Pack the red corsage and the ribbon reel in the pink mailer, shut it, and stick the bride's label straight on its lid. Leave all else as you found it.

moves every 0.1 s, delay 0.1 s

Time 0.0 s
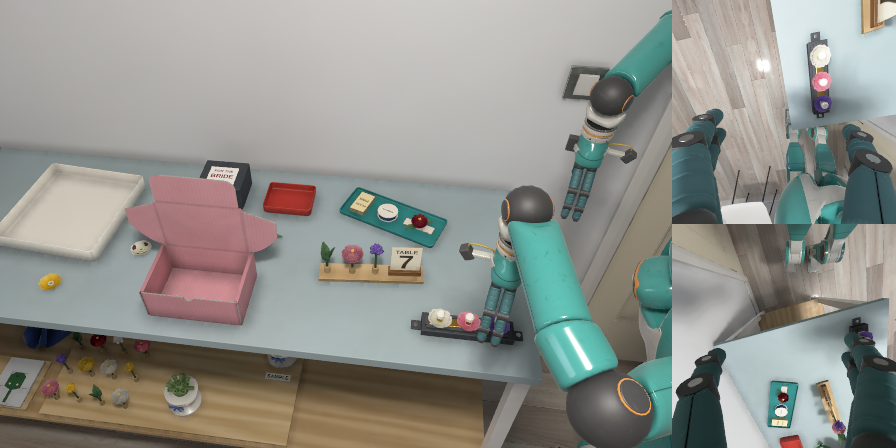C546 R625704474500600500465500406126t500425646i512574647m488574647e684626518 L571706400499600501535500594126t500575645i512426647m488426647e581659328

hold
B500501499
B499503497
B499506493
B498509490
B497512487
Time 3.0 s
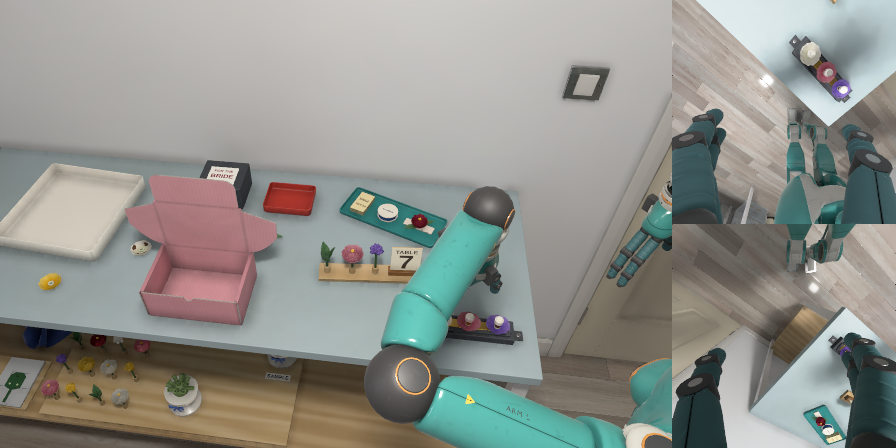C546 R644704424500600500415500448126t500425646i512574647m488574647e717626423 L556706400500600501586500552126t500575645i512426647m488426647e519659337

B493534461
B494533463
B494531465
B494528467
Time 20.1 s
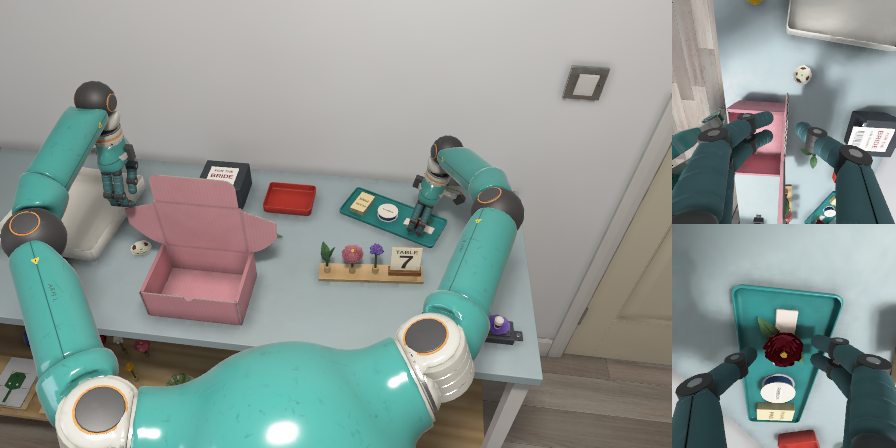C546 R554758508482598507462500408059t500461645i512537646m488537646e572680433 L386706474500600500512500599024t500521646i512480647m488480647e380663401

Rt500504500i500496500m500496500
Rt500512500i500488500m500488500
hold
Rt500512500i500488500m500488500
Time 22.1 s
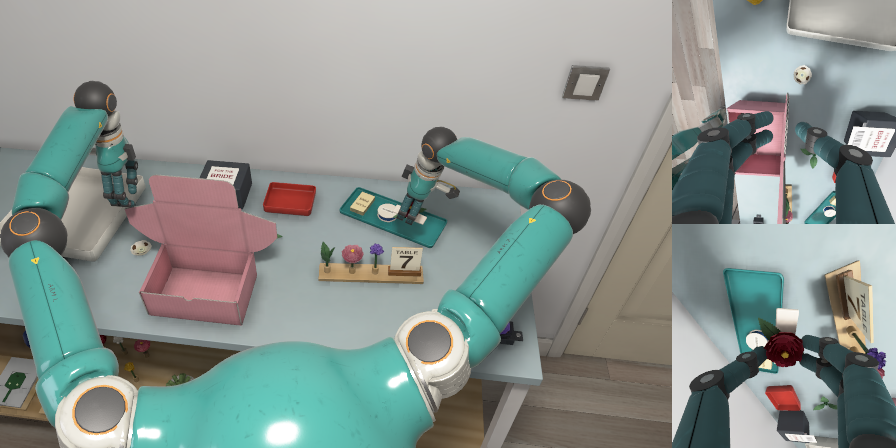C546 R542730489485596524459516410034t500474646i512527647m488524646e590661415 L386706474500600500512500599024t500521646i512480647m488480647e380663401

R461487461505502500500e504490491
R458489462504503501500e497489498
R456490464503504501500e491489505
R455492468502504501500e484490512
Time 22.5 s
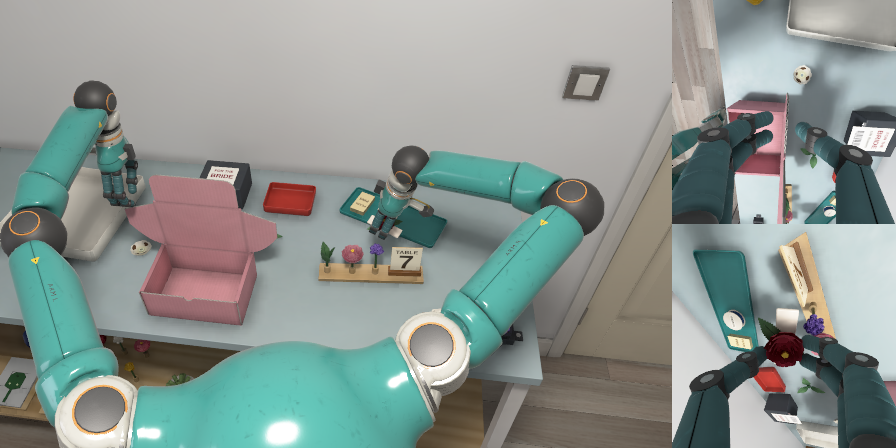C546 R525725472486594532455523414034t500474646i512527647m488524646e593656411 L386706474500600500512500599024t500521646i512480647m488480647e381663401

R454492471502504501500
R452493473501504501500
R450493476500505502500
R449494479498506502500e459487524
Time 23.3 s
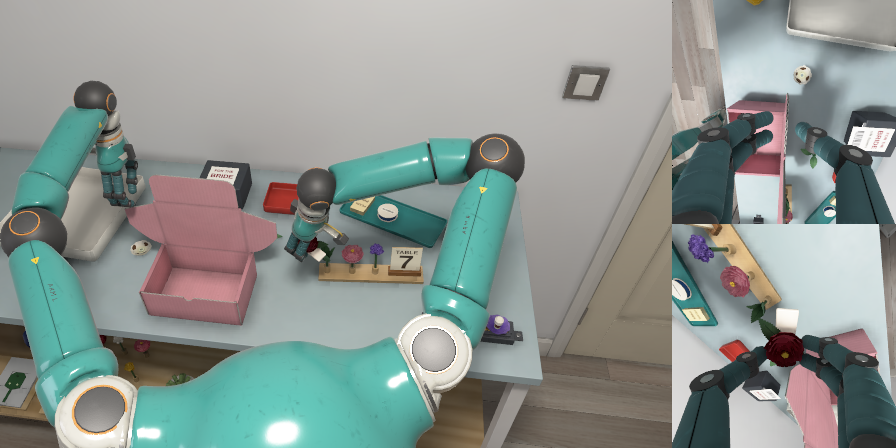C546 R482719453488593534442521421034t500474646i512527647m488524646e563647427 L386706474500600500512500599024t500521646i512480647m488480647e381663401

R445499492495507502500e446498512
R444499495495507502500
R444501498494507502500
R446506501493508502500
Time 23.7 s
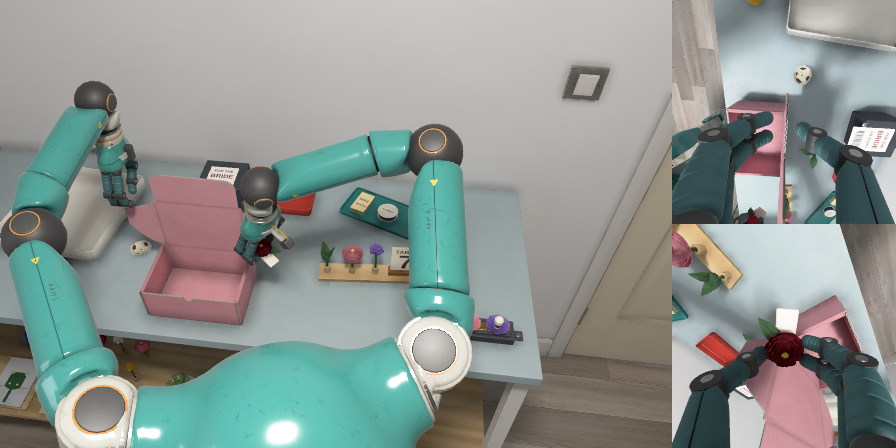C546 R458718450488595528433513427034t500474646i512527647m488524646e539646433 L386706474500600500512500599024t500521646i512480647m488480647e381663401

R447510503493509503500
R452519504493509503500
R460525504494508502500
R473522503495506501500
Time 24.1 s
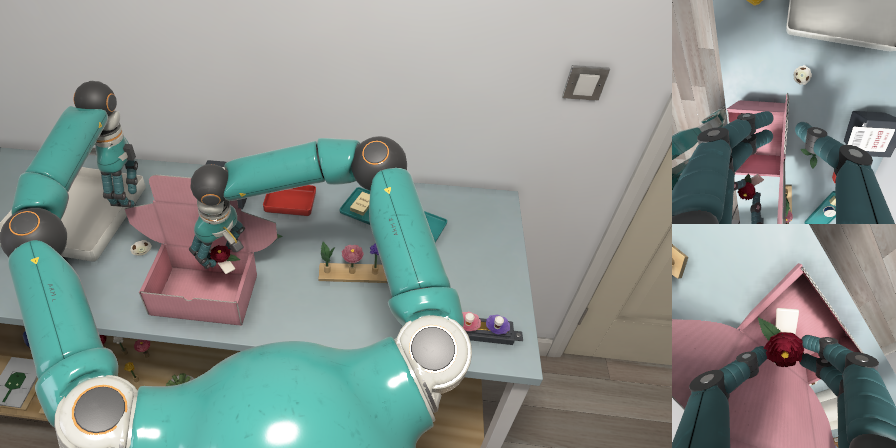C546 R436725451489598518424503435034t500474646i512527647m488524646e517653434 L386706474500600500512500599024t500521646i512480647m488480647e380663401

R485515502497504501500
R494508501
R498503501
hold
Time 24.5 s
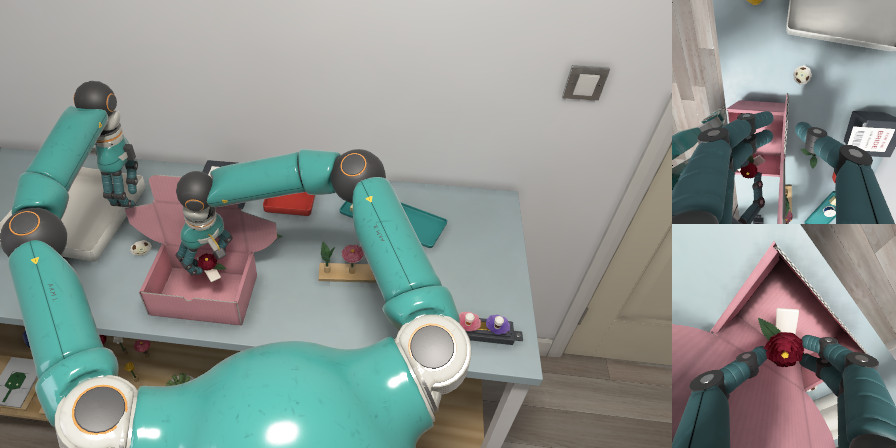C546 R430730451489598515421500439034t500474646i512527647m488524646e509659433 L386706474500600500512500599024t500521646i512480647m488480647e380663401

hold
hold
R501506502
R501514503
R501527504500501500500
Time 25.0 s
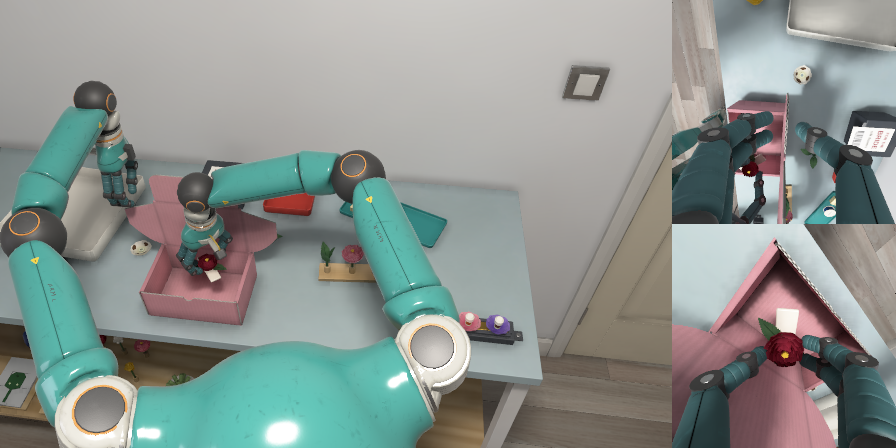C546 R430732452488598515421500439034t500474646i512527647m488524646e509660434 L386706474500600500512500599024t500521646i512480647m488480647e380663401

R500538504
R500545502e495523503
R500545499e494522502
R500536499e495518501
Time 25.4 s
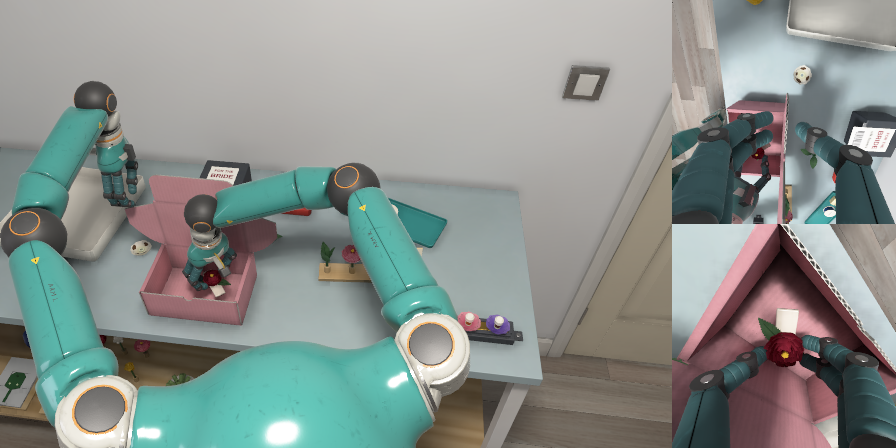C546 R430749453489598516420500440034t500474646i512527647m488524646e507668435 L386706474500600500512500599024t500521646i512480647m488480647e380663401

R500523499t500504499i500496499e497512500
R500510500500500501500t500501500i500499500m500499500
Rt500499500i500501500m500501500
Rt500498500i500502500m500502500
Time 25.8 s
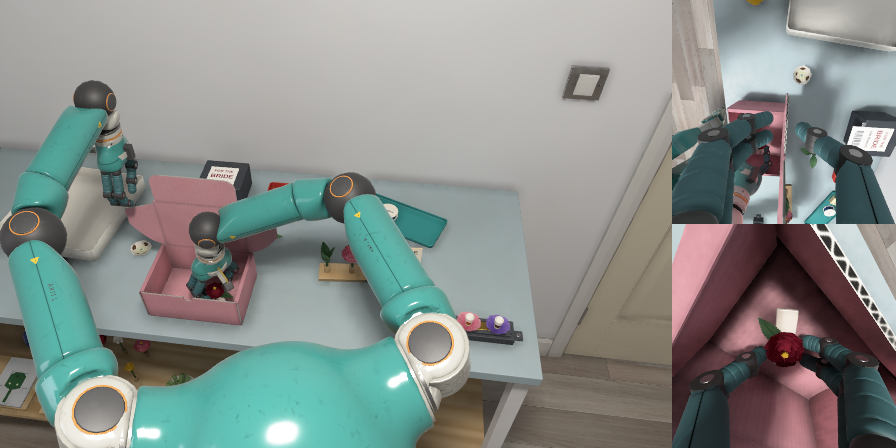C546 R430757453488598516420500440035t500473646i512527647m488525647e506674435 L386706474500600500512500599024t500521646i512480647m488480647e380663401

Rt500497500i500503500m500504500
Rt500496500i500505500m500505500
Rt500494500i500505500m500506500
Ri500503500m500505500
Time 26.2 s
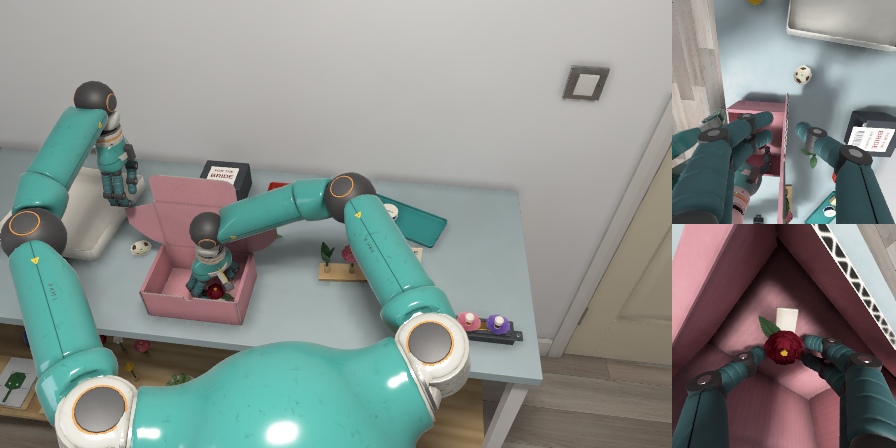C546 R430757453488598516420500440043t500470646i512531647m488529647e506674435 L386706474500600500512500599024t500521646i512480647m488480647e381663401

hold
hold
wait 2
R500482501
R500464501t500496500i500504500m500504500
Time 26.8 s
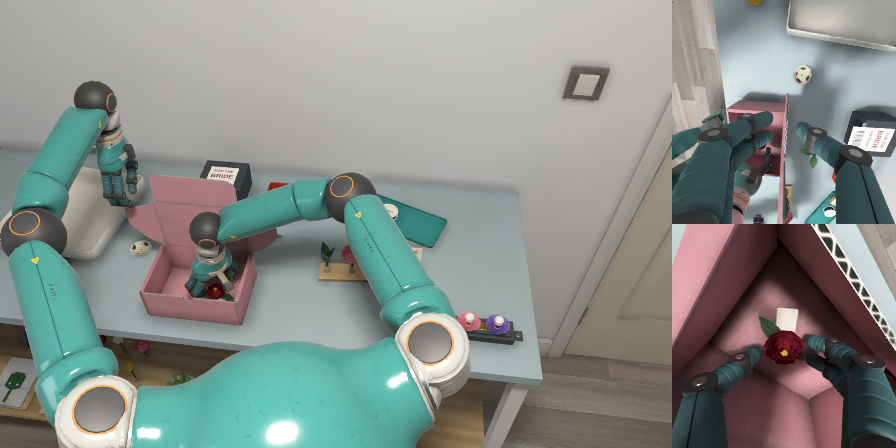C546 R430757453488598515420500440049t500466646i512533647m488533647e506674435 L386706474500600500512500599024t500521646i512480647m488480647e381663401

R500451501t500492500i500508500m500508500
R502449499500500499500i500508500m500508500
R513449497
R526455494
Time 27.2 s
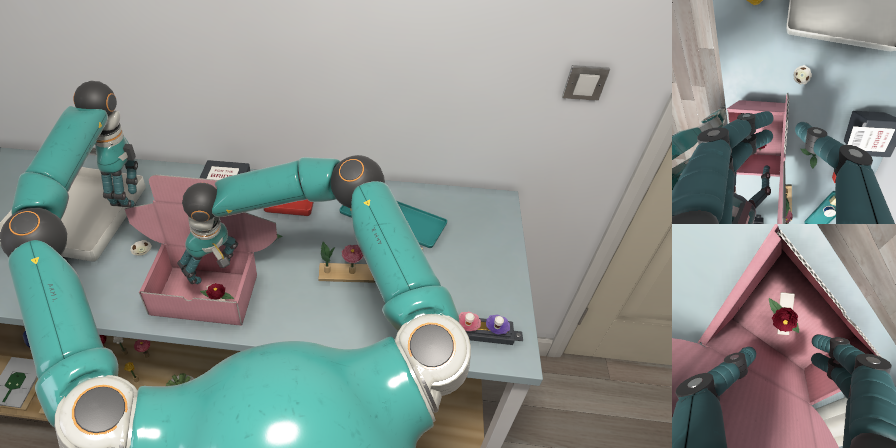C546 R431736453488598516420500440063t500459646i512539647m488539647e509663434 L386706474500600500512500599024t500521646i512480647m488480647e381663401

R540465493499500500500
R549477493
R553486498
R554492504e552490498
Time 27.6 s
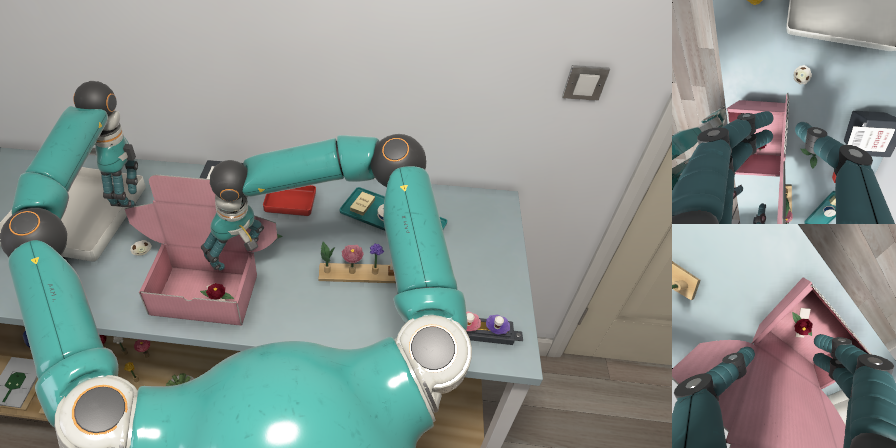C546 R449722450488598515420500439065t500458646i512541647m488541647e526653435 L386706474500600500512500599024t500521646i512480647m488480647e381663401

R553497512e550495495
R552500519
R550504525
R548505530
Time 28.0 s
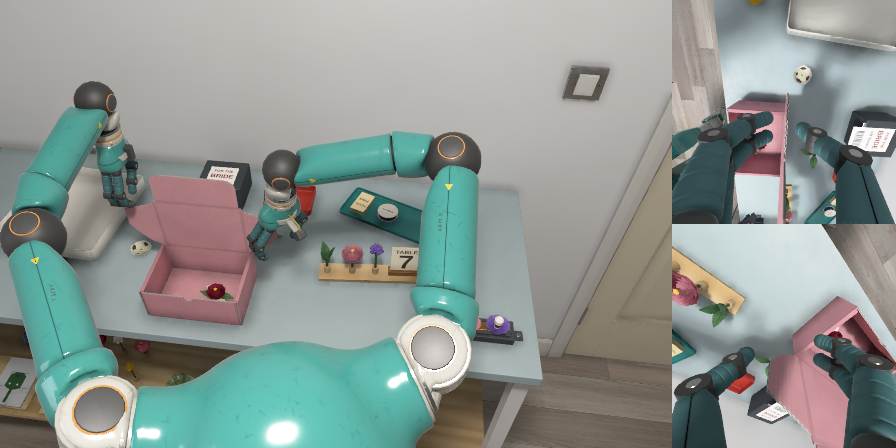C546 R472721456488598515420499439065t500458646i512541647m488541647e548651434 L386706474500600500512500599024t500521646i512480647m488480647e380663401

R545506534
R543506536
R541506538
R540507539e518507495
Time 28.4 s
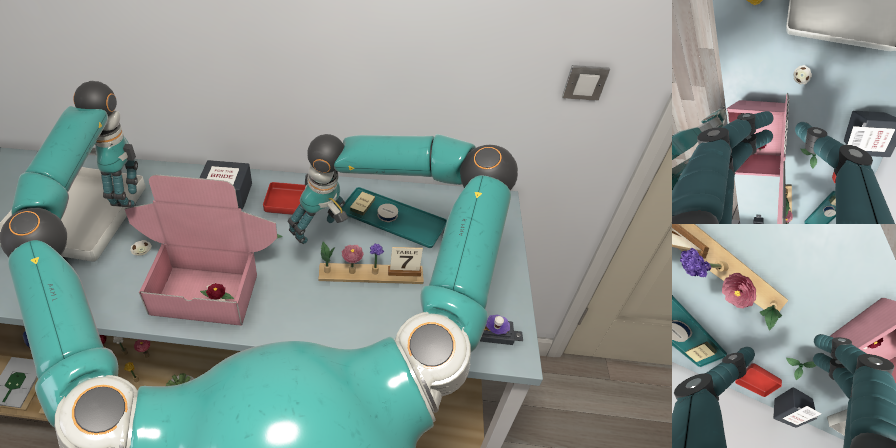C546 R492724471488598515420499439065t500458646i512541647m488541647e563655431 L386706474500600500512500599024t500521646i512480647m488480647e380663401

R539507540
R538507540
R537508541
R537509542
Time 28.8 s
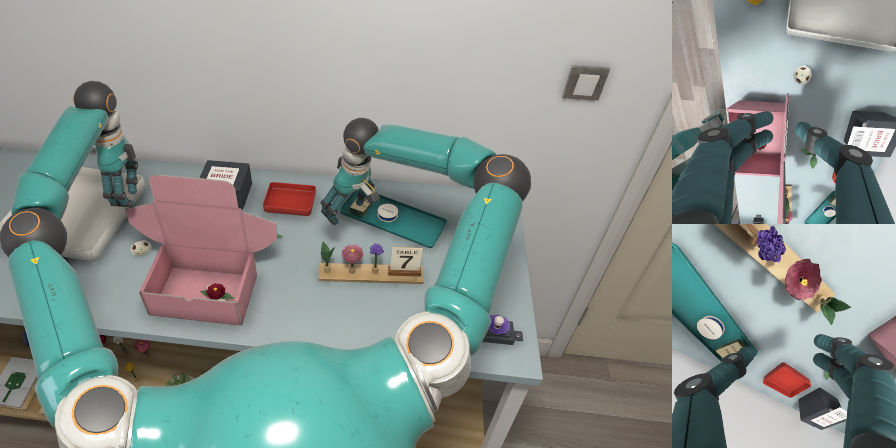C546 R509727488488598515420499439065t500458646i512541647m488541647e569659430 L386706474500600500512500599024t500521646i512480647m488480647e380663401

R536510542500499499500
R536511542
R535513542
R534516541
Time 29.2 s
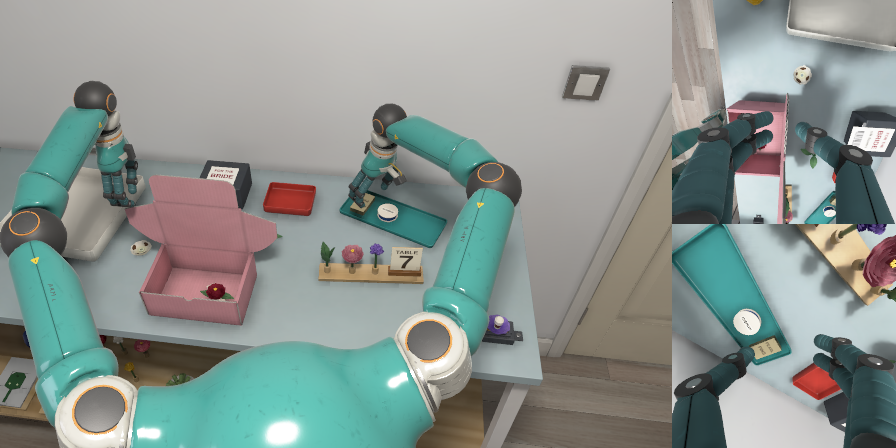C546 R525731506488598514421499439065t500458646i512541647m488541647e568666432 L386706474500600500512500599024t500521646i512480647m488480647e380663401

R529524535
R522531528
R512534516
R504532506
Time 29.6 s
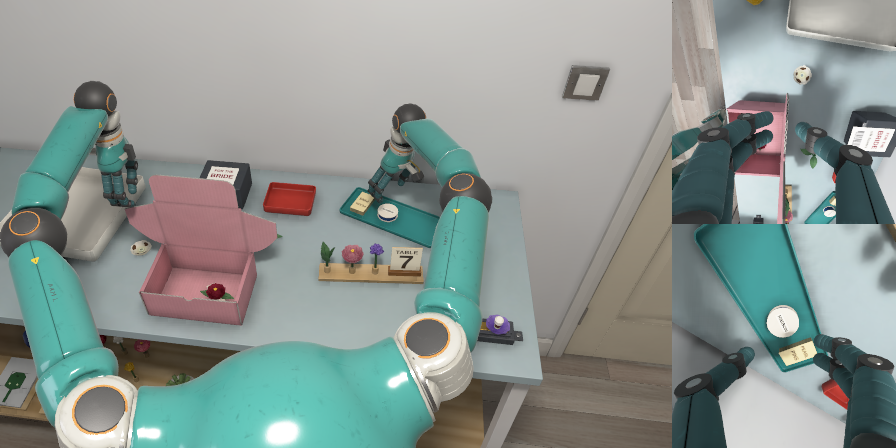C546 R536743519488598514421499439065t500458646i512541647m488541647e558676438 L386706474500600500512500599024t500521646i512480647m488480647e380663401

R501523501
R500514500
R500507500
hold
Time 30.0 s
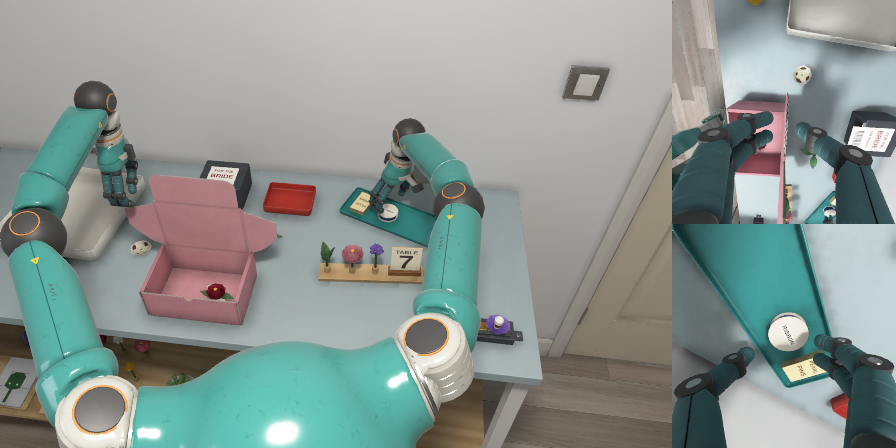C546 R536751520488598515421500439065t500458646i512541647m488541647e556683439 L386706474500600500512500599024t500521646i512480647m488480647e380663401

R500501500
hold
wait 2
R499507499500505500500
R498515497500509500500
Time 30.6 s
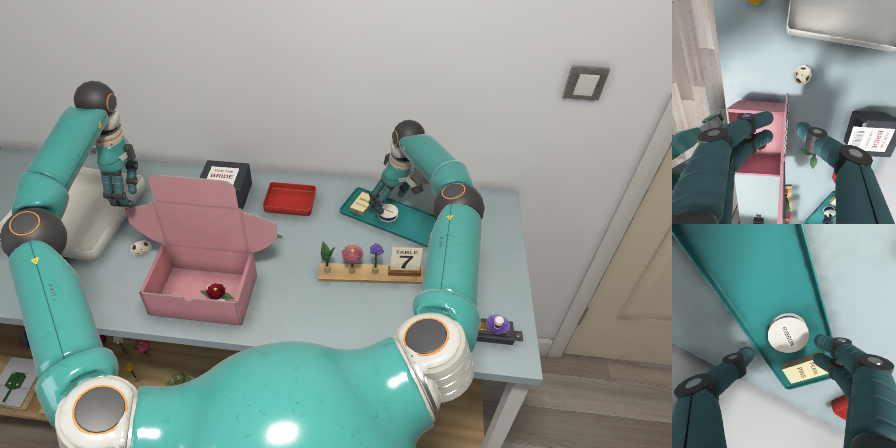C546 R536752520489598515421500439065t500458646i512541647m488541647e556683439 L386706474500600500512500599024t500521646i512480647m488480647e380663401

R499520497500507500500
R500519499
R499512500
hold
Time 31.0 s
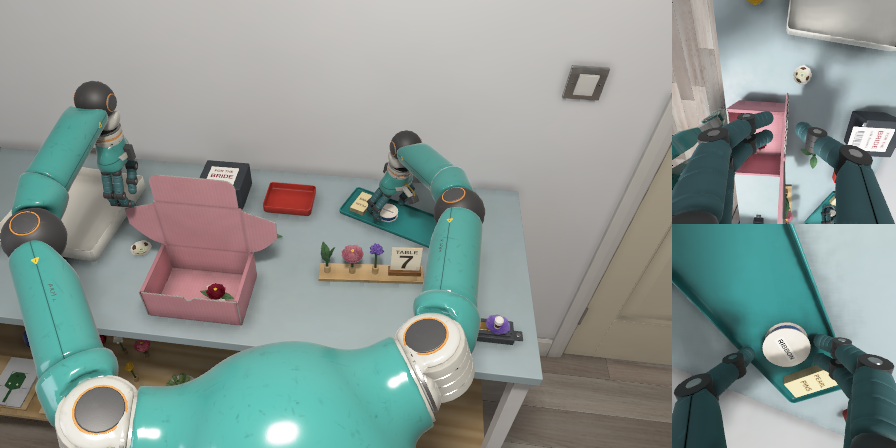C546 R536759519490598516416500446065t500458646i512541647m488541647e556686438 L386706474500600500512500599024t500521646i512480647m488480647e380663401

hold
Rt500504500i500496500m500496500
Rt500512500i500488500m500488500
Rm500488500
Rt500511500i500488500m500489500
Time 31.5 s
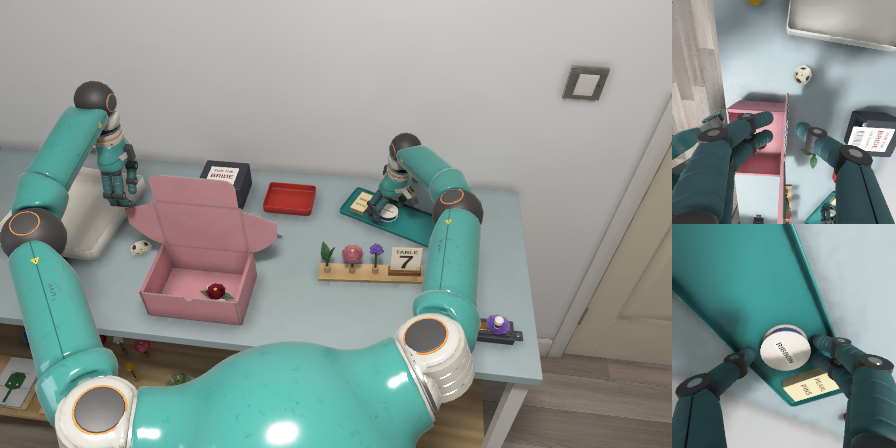C546 R536760519490598516416500446059t500462646i512538647m488537647e556687439 L386706474500600500512500599024t500521646i512480647m488480647e380663401

Rt500503499i500499500m500498500
Rt500505498i500498499m500496499
Rt500508497i500496499m500494498
Rt500508498
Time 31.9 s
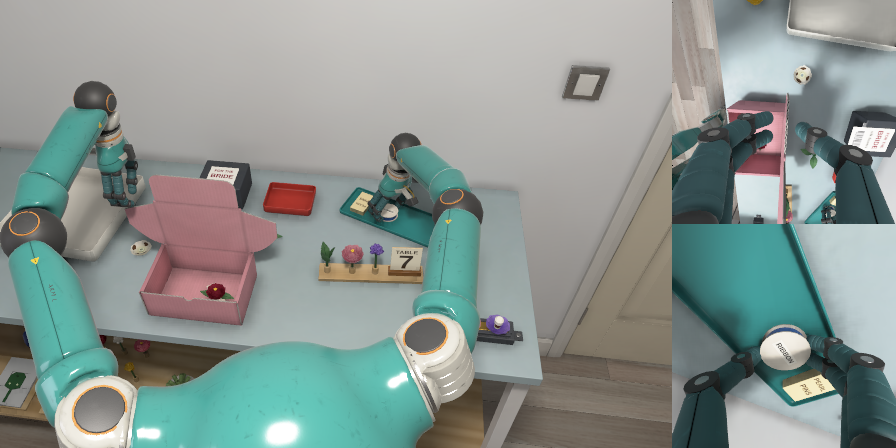C546 R536760519490598516416500446047t500468646i512532646m488532647e556687439 L386706474500600500512500599024t500521646i512480647m488480647e380663401

Rt500508498i500494499m500492498
Rm500492499
Rt500507499
Rm500492499
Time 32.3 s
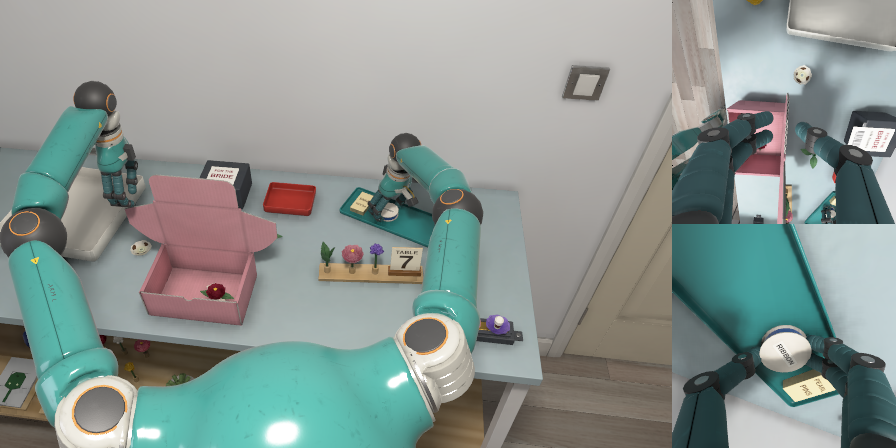C546 R536760519490598516416500446044t500470645i512531646m488531646e556687439 L386706474500600500512500599024t500521646i512480647m488480647e380663401

hold
R500498500
R500486499
R499471498
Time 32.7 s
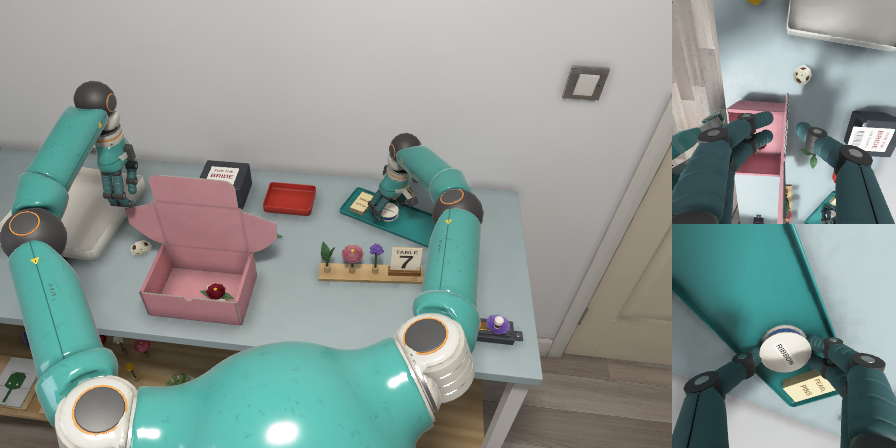C546 R536760519490598516416500446043t500470645i512531646m488531646e556686438 L386706474500600500512500599024t500521646i512480647m488480647e380663401

R496457493500499500500
R491452486e515464493
R485455477499499500500e519465489
R480462468499499500500e521469487
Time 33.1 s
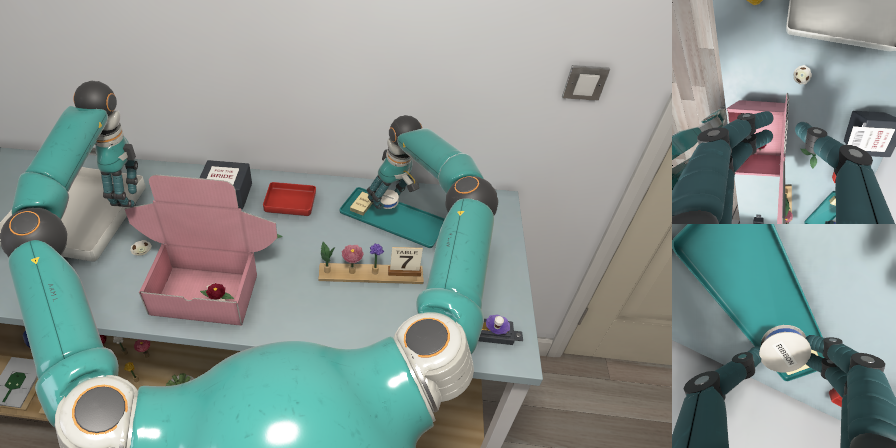C546 R534744516490598516416500445043t500470645i512530646m488531646e562675436 L386706474500600500512500599024t500521646i512480647m488480647e380663401

R477470463
R474475459499499501500
R470481458499498501500
R469485458
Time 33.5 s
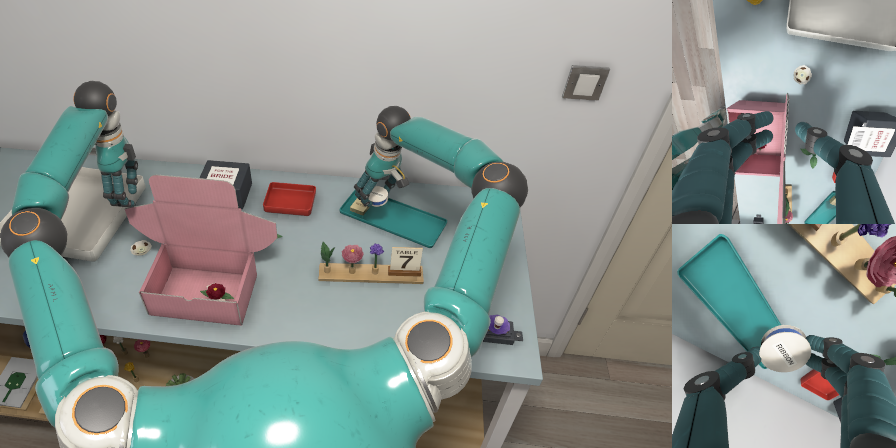C546 R524730500489598515417500444043t500470645i512530646m488531646e571663430 L386706474500600500512500599024t500521646i512480647m488480647e380663401

R467488457499499500500
R466490458499499500500
R465492459499499500500
R464494460499499501500e491490501
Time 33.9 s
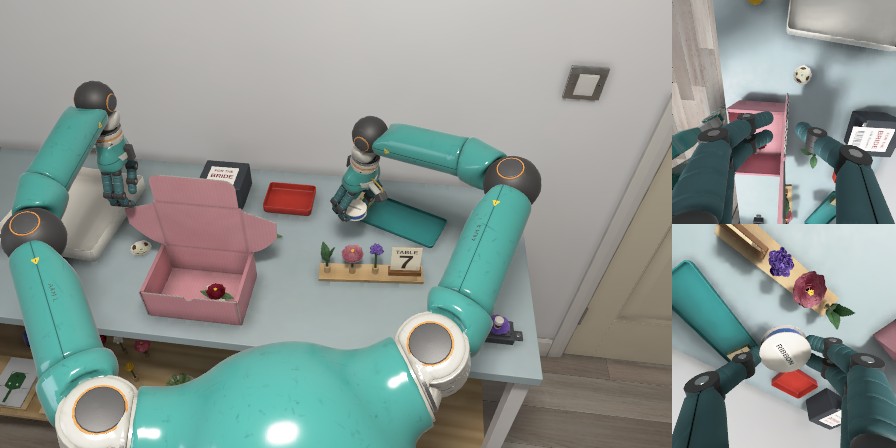C546 R510724482489598515418500443043t500470645i512530646m488531646e573658428 L386706474500600500512500599024t500521646i512480647m488480647e380663401

R461495461499499501500e485490504
R460496463499499500500e479491507
R458497466499499500500e474490508
R456498468
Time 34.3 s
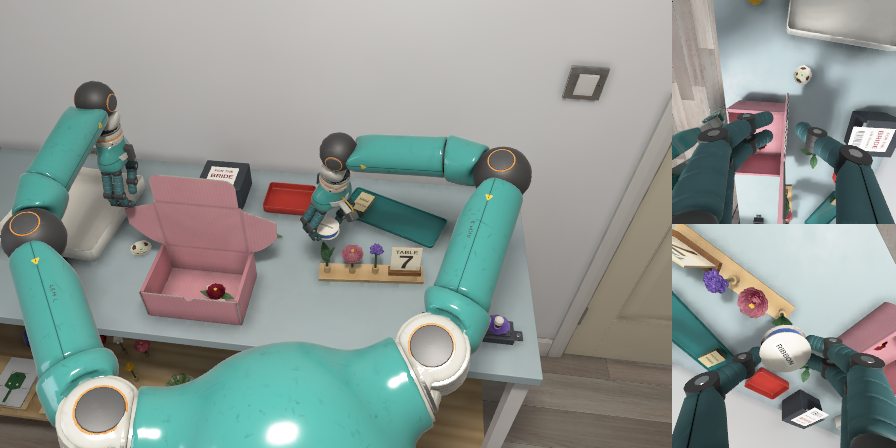C546 R493722466489598514419499442043t500470645i512530646m488531646e567654429 L386706473500600500512500599024t500521646i512480647m488480647e380663402

R453501471500499500500
R451501475
R450501480500499501500
R449502484
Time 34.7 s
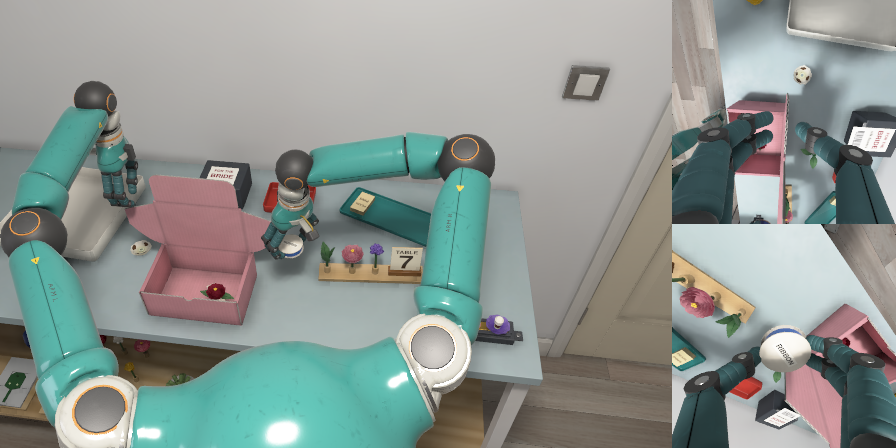C546 R473722453489598514419499441043t500470645i512530646m488531646e551651433 L386706474500600500512500599024t500521646i512480647m488480647e380663401

R448504489500499500500e449500504
R446505493e446503501
R446506498e446508499 L499500500
R447508503501500501500e449510496
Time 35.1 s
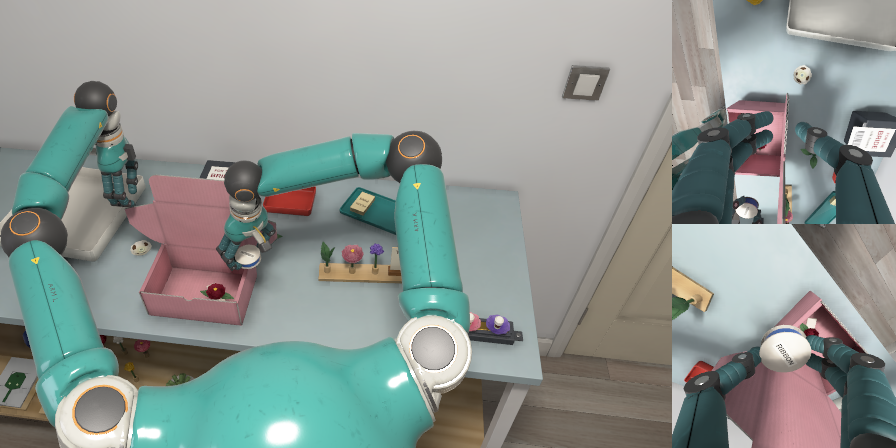C546 R450723448489598514420499440043t500470645i512530646m488531646e529651435 L386706474500600500512500599024t500521646i512480647m488480647e381663401

R448509509
R448511514
R453514517501499500500
R459517518
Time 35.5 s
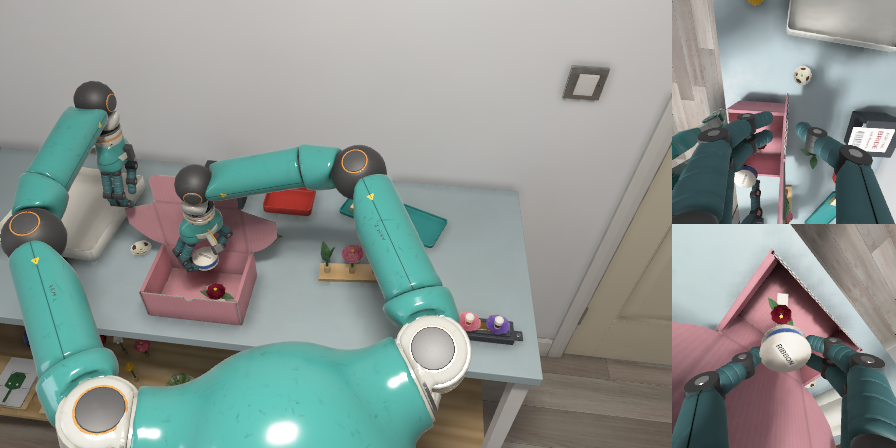C546 R428727451489598514420499440043t500470645i512530646m488531646e506658432 L386706474500600500512500599024t500521646i512480647m488480647e380663401

R471514515
R482509510501500501500
R492504505
R498502502
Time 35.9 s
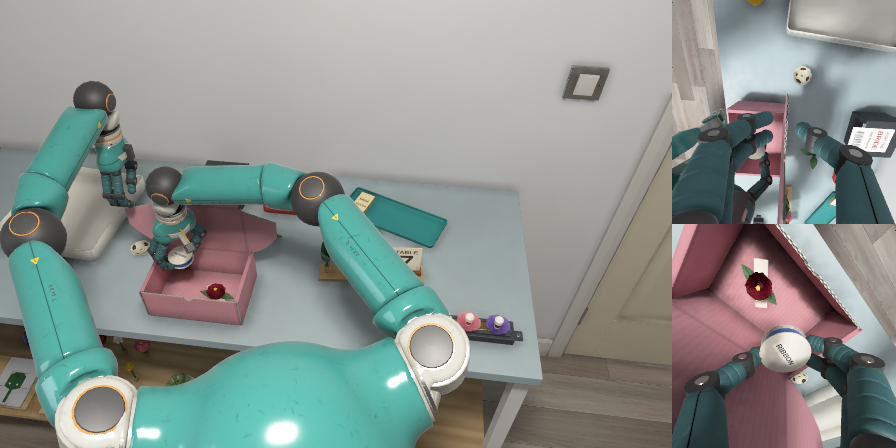C546 R414733457489598514420500440043t500470645i512530646m488531646e491667427 L386706474500600500512500599024t500521646i512480647m488480647e380663401

hold
R500500501501500500500
hold
hold
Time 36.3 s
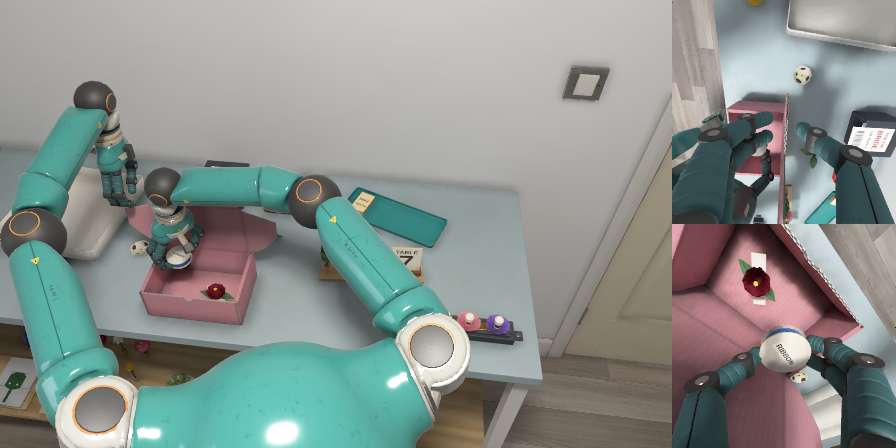C546 R414733458489598515420500440043t500470645i512530646m488531646e490667426 L386706474500600500512500599024t500521646i512480647m488480647e380663401

R501506501
R501513503
R501527503
R500538502500501500500
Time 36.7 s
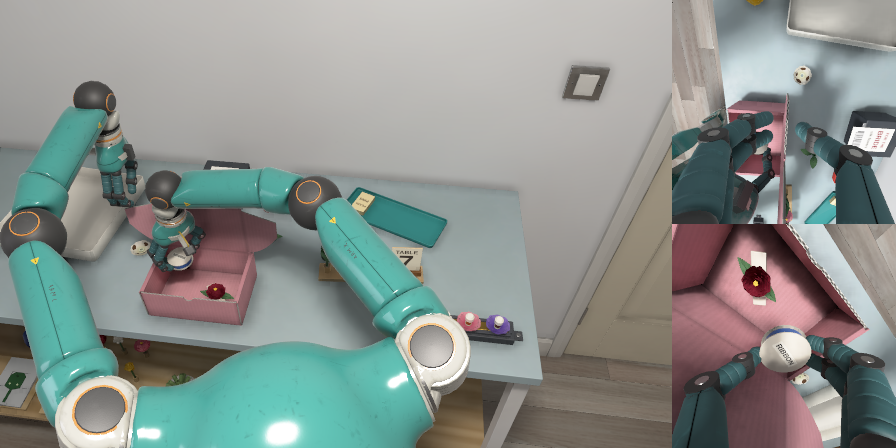C546 R414736458489598515420500440043t500470645i512530646m488531646e490669427 L386706474500600500512500599024t500521646i512480647m488480647e380663401

R500546501
R500545500500500501500
R500535500
R500522500t500505499i500496500m500494499
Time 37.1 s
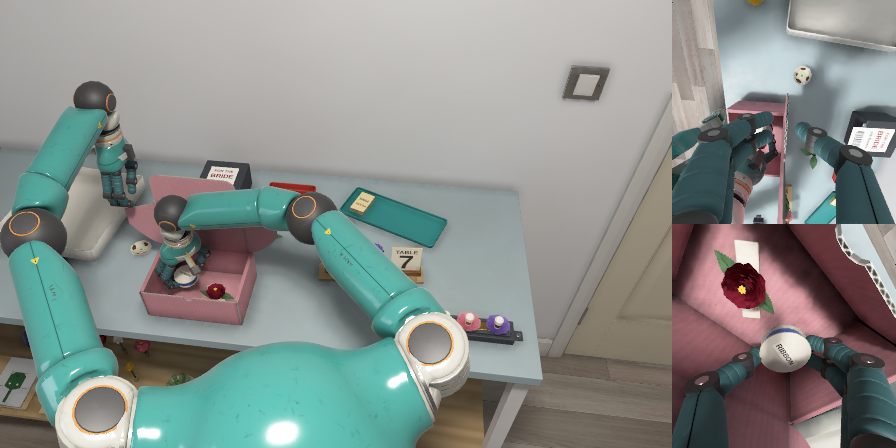C546 R414754459489598515420500440043t500470645i512530646m488531646e489679427 L386706474500600500512500599024t500521646i512480647m488480647e380663401

R500510500500500500500t500502500i500499500m500498500
Rt500499500i500501500m500501500
Rt500498500i500502500m500502500
R500500500t500497500i500504500m500503500
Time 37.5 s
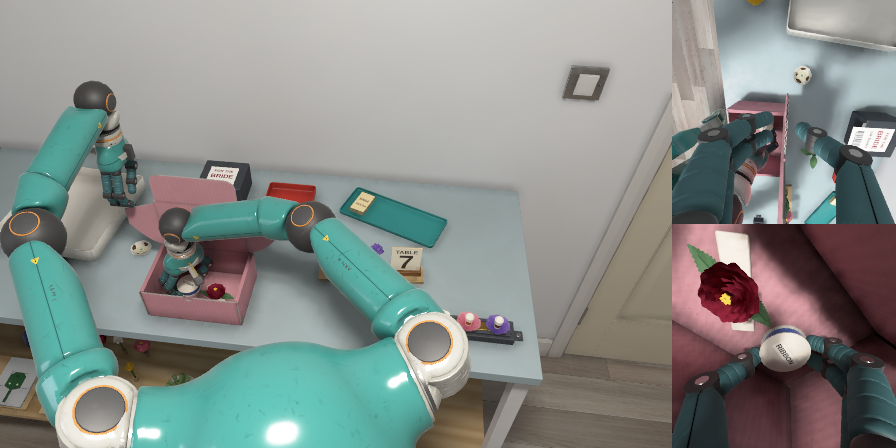C546 R414760459488598515420500440045t500469645i512531646m488532647e488683427 L386706474500600500512500599024t500521646i512480647m488480647e380663401

Rt500496500i500505500m500504500
Rt500495500i500505500m500504500
hold
Rt500497500i500501500
